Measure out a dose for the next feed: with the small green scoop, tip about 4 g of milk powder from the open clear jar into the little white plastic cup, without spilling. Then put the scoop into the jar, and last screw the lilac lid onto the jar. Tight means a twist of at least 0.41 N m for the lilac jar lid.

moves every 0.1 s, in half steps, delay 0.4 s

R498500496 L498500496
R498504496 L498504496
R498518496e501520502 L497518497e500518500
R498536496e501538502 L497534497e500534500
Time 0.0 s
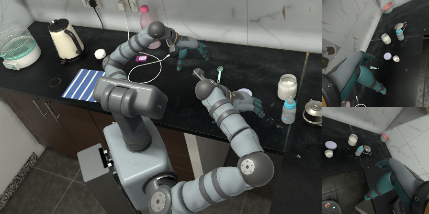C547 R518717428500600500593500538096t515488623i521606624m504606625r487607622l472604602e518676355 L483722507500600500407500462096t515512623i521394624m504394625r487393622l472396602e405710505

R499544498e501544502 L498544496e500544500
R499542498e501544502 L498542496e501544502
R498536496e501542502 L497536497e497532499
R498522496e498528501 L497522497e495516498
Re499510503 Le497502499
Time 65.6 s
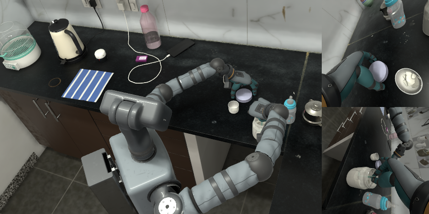C547 R544772467531589533427500568000t515542624i517554626m506545563r490543556l478542551e523714378 L533793522500600500401500487078t515500625i523407626m506407625r490460566l478461560e447754500

Rt501489499i499510499m500498504r500498504l500498504 Lt500501500i500504500m500501500
Rt500492500i499507500m500499503r500499504l500499503 Li500504500
Rm500499507r500498506l501498505 Lm500499500
Rm500500504r500499505l500500503 Lt500501500i500499500
Rr500500504l500500503 Lt500494500i500501500m500503500r500500499l500500499
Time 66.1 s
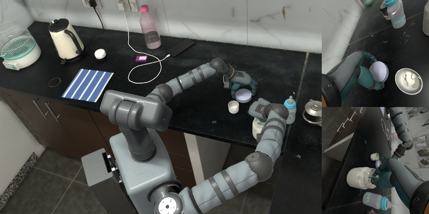C547 R544773467531589533427500568002t515535624i516559625m506545564r490542557l478541552e523714378 L533793522500600500401500487071t515497625i523411626m506412625r490460566l478461560e447754500

Rm500500502r500500502l500500502 Lt501486500i500504500m500507499r500500497l501500497
R497500497m500500502r500500502 Lt501481500i500508500m500509499
R497498497i499500500m500500502l500500501 Lt500484500i500509500m500509499r500500497l501499497
R498488496m500500502l500500501 Lt500483500i499510500m500511499r500500497l501499497
R498478496t500498500i499503500m500500502r500500501 Lr500500497
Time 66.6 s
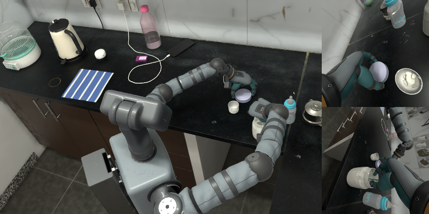C547 R544773467531589533427500568008t515530624i516563625m506543570r490541564l478540557e523714378 L533793522500600500401500487069t515496625i523413626m506413625r490460565l478461559e447754500

R497482497t500492500i500509500m500500502 Lm500510499r500500497l500500498
Ri500508500 Lt501482499r500500497l500500498
Rl501499501
Lr500499497l500499498
hold
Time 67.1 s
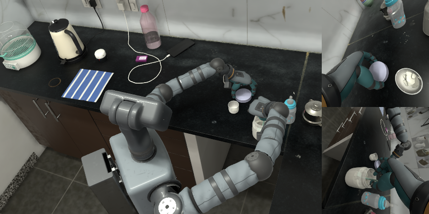C547 R544770468531589533427500568012t515528624i515566625m506543573r490541566l478540559e523712378 L533793522500600500401500487067t515496625i524415626m506414625r490460561l479460555e447754500

R498498496
R498492496
R497480497 Lr499499499l500499499
R498464496
R498454495
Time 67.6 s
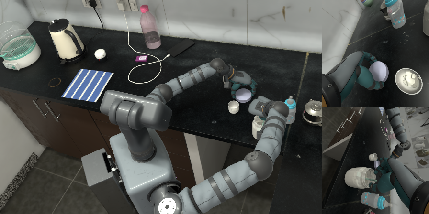C547 R544769468531589533427500568020t515522624i515571625m506543574r490541566l479539560e523712378 L533793522500600500401500487067t515496624i524414626m506414625r490459557l479459552e447754500

R498454495 Lr500498499
R498464496
R497480497
hold
R498498496
